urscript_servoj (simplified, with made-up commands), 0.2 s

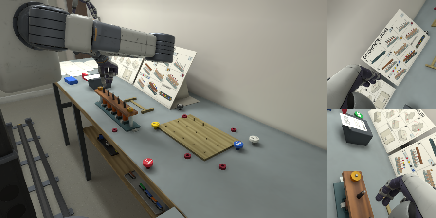R joints 76 17 -96 119 37 -76 75, 417 82 148, 0 1 -100, 84 55 1, 35, tips 15 22 124, 24 72 125, 6 72 125, -10 40 66, -21 39 60. L joints 95 74 -64 96 105 -85 -14, 511 377 432, 0 0 -100, -77 64 0, 96, tips 15 12 123, 21 -106 124, 4 -106 125, -13 -107 122, -28 -104 102. Torso joints 806. Base. Camera -201 -862 509, 67 61 -42, 68 -74 -1
right: servoj([1.3204, 0.2926, -1.6810, 2.0725, 0.6442, -1.3268, 1.3166])
right: rq_move(161)
right: set_thumb([0.015, 0.022, 0.124])
right: set_index([0.024, 0.072, 0.125])
right: set_middle([0.006, 0.072, 0.125])
right: set_ring([-0.010, 0.040, 0.066])
right: set_little([-0.021, 0.039, 0.060])
left: servoj([1.6511, 1.2903, -1.1117, 1.6716, 1.8282, -1.4785, -0.2493])
left: rq_move(0)
left: set_thumb([0.015, 0.012, 0.123])
left: set_index([0.021, -0.106, 0.124])
left: set_middle([0.004, -0.106, 0.125])
left: set_ring([-0.013, -0.107, 0.122])
left: set_little([-0.028, -0.104, 0.102])
set_torso([0.806])
set_base([0.000, 0.000, 0.0000])

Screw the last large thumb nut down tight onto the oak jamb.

right: servoj([1.3481, 0.3892, -1.6976, 2.1040, 0.7093, -1.1629, 1.1286])
right: rq_move(160)
right: set_ring([-0.010, 0.040, 0.065])
left: servoj([1.6520, 1.2895, -1.1116, 1.6715, 1.8275, -1.4796, -0.2486])
